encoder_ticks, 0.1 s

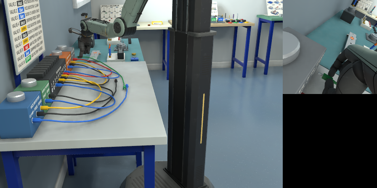R joints 74 28 66 -13 -62 45, 261 -668 899, 22 -2 -98, -37 -93 -7, 0, tips 23 42 129, 25 68 131, 8 54 75, -14 52 67. Torso joints 768. Base. Camera 783 1239 1357, -42 -84 -35, -89 45 -1
2887,2364,2801,1895,1348,2564,0,23,42,129,25,68,131,8,54,75,-14,52,67,768,0,0,2048

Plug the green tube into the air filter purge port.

2882,2371,2789,1891,1351,2570,0,24,51,125,27,58,125,8,54,75,-14,52,67,768,0,0,2048
